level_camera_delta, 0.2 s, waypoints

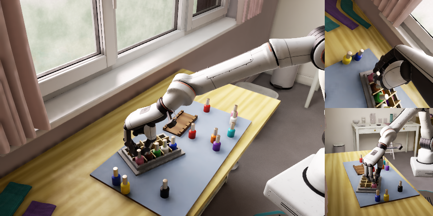R -56 697 795, 0 100 0, -98 0 19, 3, tips 21 54 176, 34 81 178, 9 75 177, -15 61 79, -31 59 72. Camera 782, 2 54 84, 100 -3 0

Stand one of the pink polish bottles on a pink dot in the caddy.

R500502500500498500498t500500500r500500500l501500500
